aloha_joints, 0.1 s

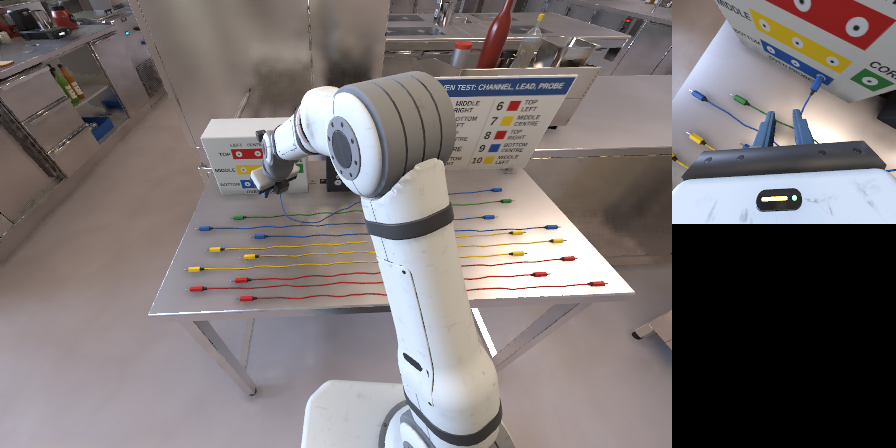R joints -33 28 96 10 25 -17, 608 374 96, 39 34 -86, 66 -75 0, 24. Torso joints 438. Base. Head 3 46. Camera 4 154 591, 70 4 -72, 5 -100 0
[-0.573, 0.488, 1.679, 0.183, 0.441, -0.292, 0.22, 0.438, 0.000, 0.000, 0.000, 0.054, 0.798]

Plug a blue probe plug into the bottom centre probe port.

[-0.557, 0.468, 1.708, 0.385, 0.479, -0.638, 0.22, 0.438, 0.000, 0.000, 0.000, 0.053, 0.798]
